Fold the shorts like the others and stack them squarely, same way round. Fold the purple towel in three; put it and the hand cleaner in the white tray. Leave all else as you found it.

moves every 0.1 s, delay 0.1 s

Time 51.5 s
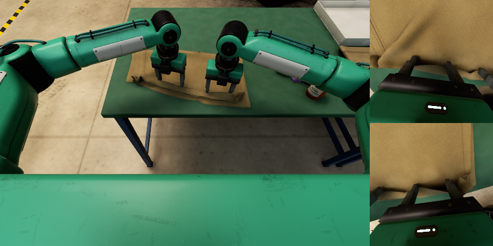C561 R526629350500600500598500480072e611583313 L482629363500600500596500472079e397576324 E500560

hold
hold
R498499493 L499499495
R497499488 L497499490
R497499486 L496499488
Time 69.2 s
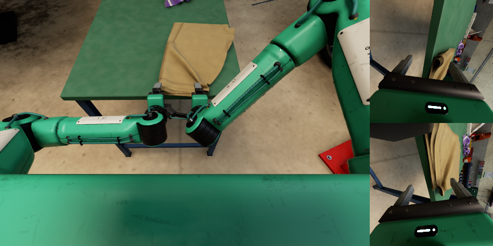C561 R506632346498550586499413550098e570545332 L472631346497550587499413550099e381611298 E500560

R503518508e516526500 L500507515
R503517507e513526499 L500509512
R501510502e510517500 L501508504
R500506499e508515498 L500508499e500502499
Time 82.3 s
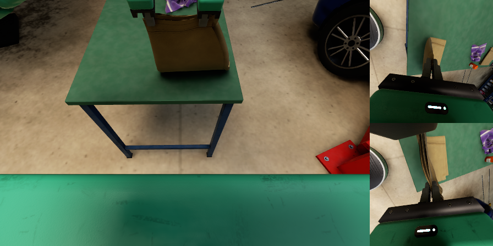C561 R506568359499592539497461592006e598515316 L473567359499592539497461592005e387542321 E500560

R500474498e499478501 L500475499e501478501
R500476498e499479501 L500476499e501478500
R500479499e499480501 L500478499e501480500
R501479499e499481501 L500479499e501481500
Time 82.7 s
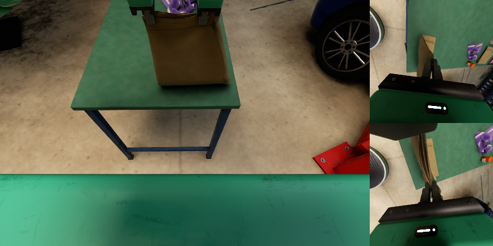C561 R506567358499592539497461592006e598515316 L473566359499592539497461592005e387542321 E500560

R501479499e499481501 L500480499e500481500
R500478498e499481501 L501478498e501480500
R500478498e498481501 L500479498e501481501
R500479498e499481502 L500480498e500482500
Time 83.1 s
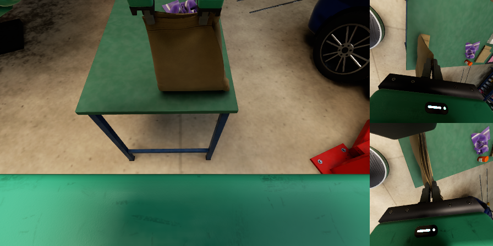C561 R506567358499592539497461592006e598515316 L473565359499592539497461592005e387542321 E500560

R500478499e499480502 L500478499e500480500
R500477499e499479501 L500476499e501478500
R500477499e499480501 L500477498e501480500
R500477498e499481501 L500478498e501481501
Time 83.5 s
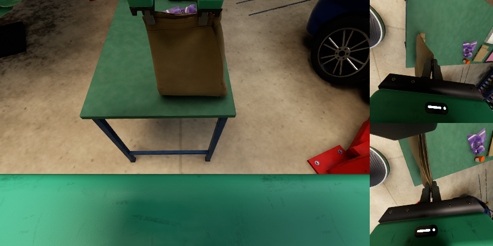C561 R506567358499592539497461592006e598515316 L473566359499592539497461592005e387542321 E500560

R500478498e499481501 L500479499e501480501
R501478498e499480501 L500478499e501480500
R501478499e499480501 L500477498e501480500
R500478499e499480501 L501478498e501480500
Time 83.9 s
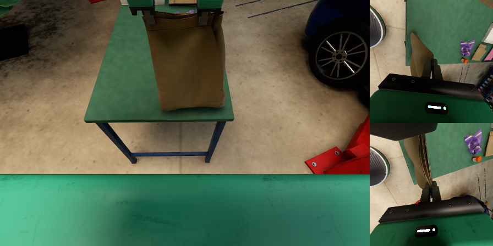C561 R506567358499592539497461592006e598515316 L473566359499592539497461592005e387542321 E500560

R500479498e498481501 L501479498e501481500
R500480498e499483502 L500481499e500482500
R500479499e499481502 L500479499e500481500
R500476499e499479501 L500476499e501479500
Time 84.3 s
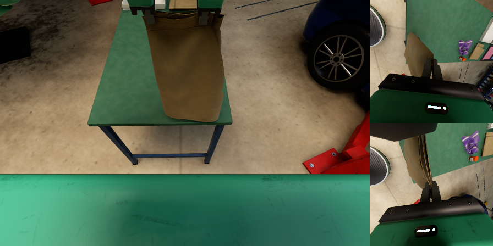C561 R506567358499592539497461592006e598515316 L473566359499592539497461592005e387542321 E500560

R500476498e499480501 L500476498e501480500
R501478498e499481501 L500479498e500481500
R501479498e499481501 L500480498e500481500
R500479499e498481501 L500479499e501481500
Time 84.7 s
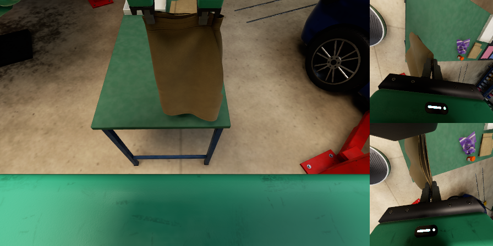C561 R506567358499592539497461592006e598515316 L473566358499592539497461592005e387542321 E500560

R500480499e498482502 L500480499e501482501
R500483498e499483502 L500483498e500483501
R500488498e499487502 L500488498e500487500
R500493498e499493502 L500493498e500493500
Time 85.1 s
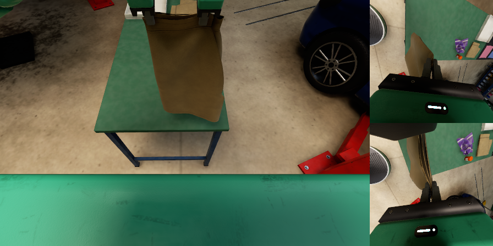C561 R506568358499592539498461592006e598516316 L473567358499592539497461592005e386543321 E500560

hold
R501497499
hold
hold
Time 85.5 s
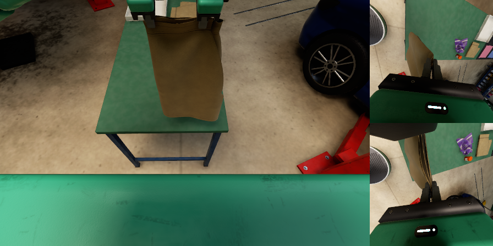C561 R506569358498592539497461592006e598517316 L473568358499592539497461592005e386544321 E500560

hold
R500498498
hold
hold
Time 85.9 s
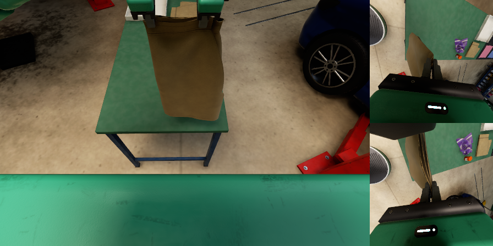C561 R506569358498592539497461592006e598517316 L473568358499592539497461592005e386544321 E500560

hold
hold
hold
hold
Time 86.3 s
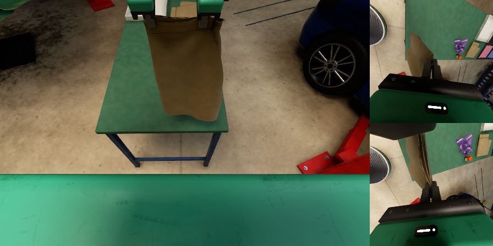C561 R506569358498592539497461592006e598517316 L473568358499592539497461592005e386544321 E500560

hold
hold
hold
hold
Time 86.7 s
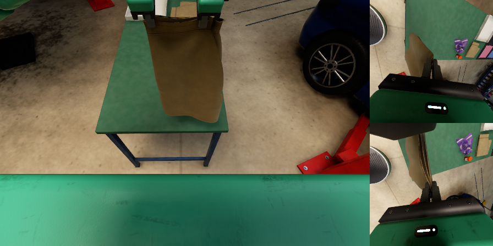C561 R506569358499592539497461592006e598517316 L473568358499592539497461592005e386544321 E500560

hold
hold
hold
hold
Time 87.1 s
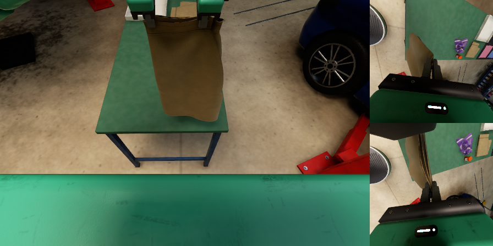C561 R506569358499592539497461592006e598517316 L473568358499592539497461592005e386544321 E500560

hold
hold
hold
hold
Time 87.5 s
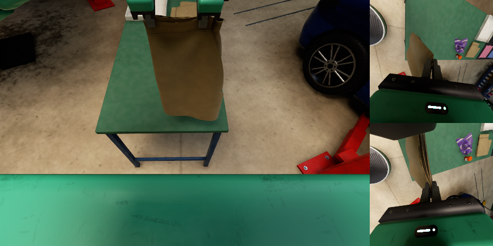C561 R506569358499592539497461592006e598517316 L473568358499592539497461592005e386544321 E500560

hold
hold
hold
hold
